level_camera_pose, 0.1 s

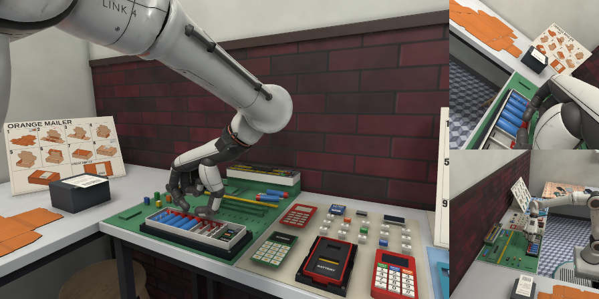R -80 267 595, -12 99 5, -84 -13 52, 5, tips 24 47 155, 25 85 157, 10 62 94, -15 59 82, -32 59 74. Base. Camera 309, -1 20 98, 100 3 0
R480567399488599505416487552005t500500500i500500500m500500500r500500500l500500500 B500500500

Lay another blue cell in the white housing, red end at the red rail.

R482566401498600501415498553003t500503500i500498500m499500509r500499509l502497509
